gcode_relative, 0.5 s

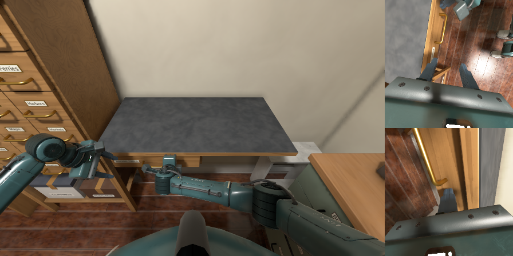R 528 86 796, 79 0 -61, 61 1 79, 0. L 432 289 903, 32 -34 -89, -94 1 -34, 54. Base. Head 0 42. Camera 112 0 1380, 74 0 -67, 0 -100 0

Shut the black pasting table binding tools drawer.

T1 G91 G1 X1.7 Y-0.4 Z0.0 A0.0 B0.0 C0.0 S1.3
T2 G91 G1 X-0.6 Y0.1 Z0.6
